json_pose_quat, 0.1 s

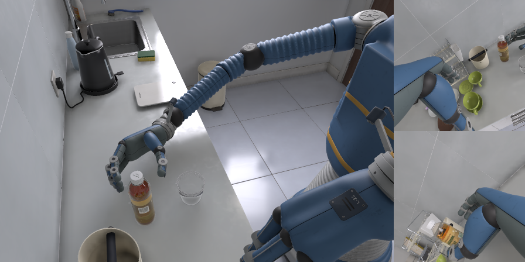R 980 -19 971, 9 100 0, 100 -9 0, 107, tips 27 9 198, 37 141 199, 7 142 200, -22 142 194. L 725 401 1154, 0 0 -100, -100 0 0, 154, tips 27 18 196, 41 -167 199, 11 -168 200, -18 -64 106. Camera 972 590 1702, -20 -70 -69, -96 28 0
{"right": {"position": [0.980, -0.019, 0.971], "rotation": [0.479, -0.520, -0.477, -0.522], "gripper": 0.107, "thumb": [0.027, 0.009, 0.198], "index": [0.037, 0.141, 0.199], "middle": [0.007, 0.142, 0.200], "ring": [-0.022, 0.142, 0.194]}, "left": {"position": [0.725, 0.401, 1.154], "rotation": [0.001, 0.707, -0.707, 0.000], "gripper": 0.154, "thumb": [0.027, 0.018, 0.196], "index": [0.041, -0.167, 0.199], "middle": [0.011, -0.168, 0.200], "ring": [-0.018, -0.064, 0.106]}}

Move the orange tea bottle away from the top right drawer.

{"right": {"position": [0.980, -0.014, 0.971], "rotation": [0.479, -0.520, -0.478, -0.522], "gripper": 0.104, "thumb": [0.027, 0.011, 0.198], "index": [0.037, 0.138, 0.199], "middle": [0.007, 0.139, 0.200], "ring": [-0.022, 0.140, 0.194]}, "left": {"position": [0.725, 0.402, 1.154], "rotation": [0.000, 0.707, -0.707, 0.000], "thumb": [0.027, 0.017, 0.196], "index": [0.042, -0.167, 0.199], "middle": [0.010, -0.168, 0.200], "ring": [-0.018, -0.064, 0.107]}}
